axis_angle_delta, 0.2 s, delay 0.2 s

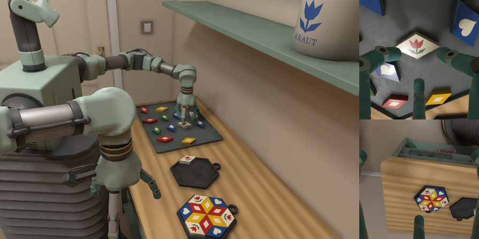R 354 -372 285, 0 0 -100, 0 100 0, 142, tips 0 -82 147, 71 41 147, -71 41 147. L 503 402 57, 1 0 -100, 96 29 1, 56, tips 0 36 147, 31 -18 147, -31 -18 147. Base. Camera 468 -773 749, 0 86 -51, 100 2 4

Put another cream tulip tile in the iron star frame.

right position: 0.0 0.0 0.0
left position: -0.1 1.5 -0.7; rotation: -0.01 0.03 1.00 2.0; gripper: 5.6; thumb: 0.0 0.0 0.0; index: 0.0 0.0 0.0; middle: 0.0 0.0 0.0
base: 0.0 0.0 0.0
